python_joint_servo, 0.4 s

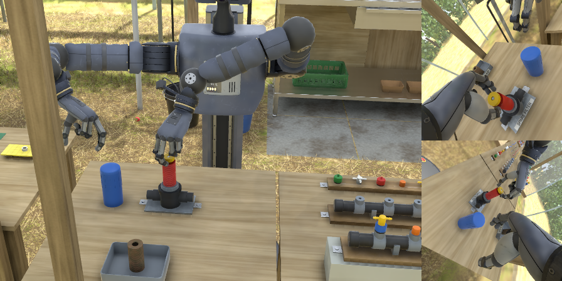R joints 110 78 -95 97 120 -77 -73, 489 -377 201, 28 -10 -95, 6 99 -9, 79, tips 15 -1 124, 23 94 125, 6 94 125, -10 40 66, -21 39 60. L joints 124 0 -115 99 84 -48 75, 484 -136 163, 0 1 -100, -86 50 0, 37, tips 15 -21 124, 24 -72 125, 6 -73 125, -10 -40 66, -21 -39 60. Torso joints 651. Base. Camera 1762 42 930, -87 -4 -49, -5 100 0
right.servo_j([1.914, 1.366, -1.666, 1.701, 2.097, -1.347, -1.280])
right.gripper.move(0.079)
right.move_thumb(0.015, -0.001, 0.124)
right.move_index(0.023, 0.094, 0.125)
right.move_middle(0.006, 0.094, 0.125)
right.move_ring(-0.010, 0.040, 0.066)
right.move_little(-0.021, 0.039, 0.060)
left.servo_j([2.173, 0.007, -2.008, 1.720, 1.471, -0.837, 1.310])
left.gripper.move(0.037)
left.move_thumb(0.015, -0.021, 0.124)
left.move_index(0.024, -0.072, 0.125)
left.move_middle(0.006, -0.073, 0.125)
left.move_ring(-0.010, -0.040, 0.066)
left.move_little(-0.021, -0.039, 0.060)
torso.move(0.651)
base.move(0.000, 0.000, 0.000)

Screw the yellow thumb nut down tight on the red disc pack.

right.move_thumb(0.015, 0.000, 0.124)
right.move_ring(-0.010, 0.040, 0.065)
left.servo_j([1.988, -0.174, -1.792, 1.515, 1.399, -1.561, 1.970])
left.move_thumb(0.015, -0.020, 0.124)
left.move_ring(-0.010, -0.040, 0.065)
